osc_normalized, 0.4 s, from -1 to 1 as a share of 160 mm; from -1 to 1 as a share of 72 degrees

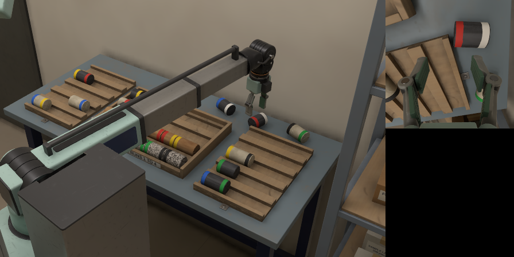R -48 -843 81, 1 0 -100, -13 -99 0, 60. Base. Camera -827 426 1082, 52 -61 -60, -76 -65 1

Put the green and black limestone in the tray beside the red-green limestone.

[-0.588, -0.316, -0.126, 0.001, -0.002, -0.046, -0.25, 0.000, 0.000, 0.000]
